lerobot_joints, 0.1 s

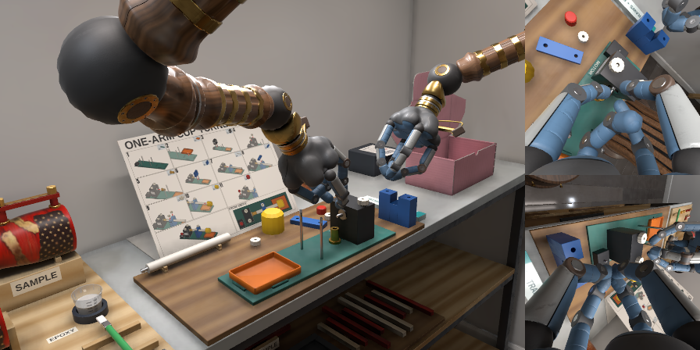R joints 80 65 -125 104 103 -44 -31, 502 -213 144, 3 71 -71, 73 46 50, 0, tips 0 -11 174, 8 -1 174, -2 8 173, -10 -3 174. L joints 51 55 -117 105 67 -46 143, 516 -29 127, -1 -59 -81, -9 -81 58, 0, tips 0 29 179, 17 0 179, 0 26 114, -17 -1 179. Torso joints 564. Base. Camera -145 686 515, 74 -59 -32, -63 -77 -5
{"right_j1.pos": 79.7, "right_j2.pos": 65.0, "right_j3.pos": -124.7, "right_j4.pos": 104.3, "right_j5.pos": 102.7, "right_j6.pos": -43.5, "right_j7.pos": -31.5, "right_grip.pos": 0, "right_thumb_x.pos": 0.0, "right_thumb_y.pos": -11.2, "right_thumb_z.pos": 174.0, "right_index_x.pos": 8.1, "right_index_y.pos": -1.0, "right_index_z.pos": 173.8, "right_middle_x.pos": -1.6, "right_middle_y.pos": 7.5, "right_middle_z.pos": 173.4, "right_ring_x.pos": -9.9, "right_ring_y.pos": -2.5, "right_ring_z.pos": 173.7, "left_j1.pos": 50.7, "left_j2.pos": 55.1, "left_j3.pos": -116.8, "left_j4.pos": 105.0, "left_j5.pos": 67.4, "left_j6.pos": -45.9, "left_j7.pos": 142.6, "left_grip.pos": 0, "left_thumb_x.pos": 0.0, "left_thumb_y.pos": 29.3, "left_thumb_z.pos": 178.6, "left_index_x.pos": 17.5, "left_index_y.pos": 0.0, "left_index_z.pos": 179.1, "left_middle_x.pos": -0.2, "left_middle_y.pos": 25.8, "left_middle_z.pos": 113.6, "left_ring_x.pos": -17.0, "left_ring_y.pos": -0.5, "left_ring_z.pos": 178.6, "t1.pos": 564.2, "forward.pos": 0.0, "left.pos": 0.0, "turn_left.pos": 0.0}

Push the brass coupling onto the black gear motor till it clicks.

{"right_j1.pos": 79.7, "right_j2.pos": 65.1, "right_j3.pos": -124.7, "right_j4.pos": 104.3, "right_j5.pos": 102.7, "right_j6.pos": -43.5, "right_j7.pos": -31.4, "right_grip.pos": 0, "right_thumb_x.pos": 0.0, "right_thumb_y.pos": 0.8, "right_thumb_z.pos": 165.0, "right_index_x.pos": -12.9, "right_index_y.pos": -2.0, "right_index_z.pos": 158.8, "right_middle_x.pos": -2.6, "right_middle_y.pos": -12.5, "right_middle_z.pos": 158.4, "right_ring_x.pos": 10.1, "right_ring_y.pos": -2.5, "right_ring_z.pos": 159.7, "left_j1.pos": 50.8, "left_j2.pos": 54.3, "left_j3.pos": -116.2, "left_j4.pos": 105.1, "left_j5.pos": 66.3, "left_j6.pos": -47.3, "left_j7.pos": 147.2, "left_grip.pos": 0, "left_thumb_x.pos": 0.0, "left_thumb_y.pos": 28.6, "left_thumb_z.pos": 178.5, "left_index_x.pos": 17.1, "left_index_y.pos": 0.1, "left_index_z.pos": 179.0, "left_middle_x.pos": -0.2, "left_middle_y.pos": 25.9, "left_middle_z.pos": 113.4, "left_ring_x.pos": -16.7, "left_ring_y.pos": -0.6, "left_ring_z.pos": 178.7, "t1.pos": 563.6, "forward.pos": -0.1, "left.pos": 0.0, "turn_left.pos": 0.0}
